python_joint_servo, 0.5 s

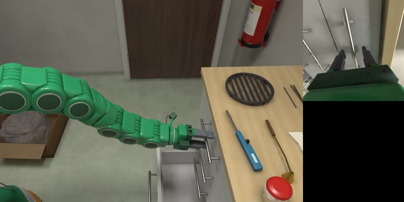R joints -58 25 -3 18 26 -16 78, 583 812 35, 69 69 -21, 14 15 98, 52. Camera 817 298 769, -51 50 -70, 71 70 -2
arm.servo_j([-1.011, 0.441, -0.058, 0.312, 0.447, -0.276, 1.354])
arm.gripper.move(0.052)

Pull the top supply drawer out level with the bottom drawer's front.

arm.servo_j([-1.011, 0.441, -0.058, 0.312, 0.448, -0.276, 1.353])
arm.gripper.move(0.000)
